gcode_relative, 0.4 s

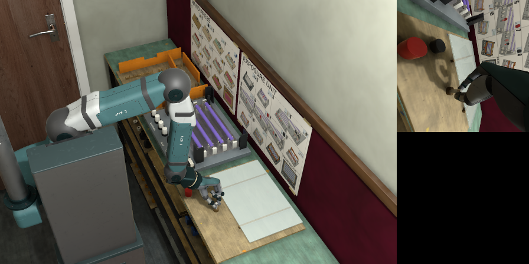R -69 -438 867, -47 -16 -87, 32 -95 0, 0, tips 15 36 124, 16 56 125, 7 44 67. Base. Camera -1027 53 2225, 67 -29 -68, -40 -92 0

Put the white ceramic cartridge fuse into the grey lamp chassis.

G91 G1 X26.7 Y2.2 Z37.8 A0.0 B-0.1 C3.4 S0.0
M100 (middle) 0.0 0.1 -1.8
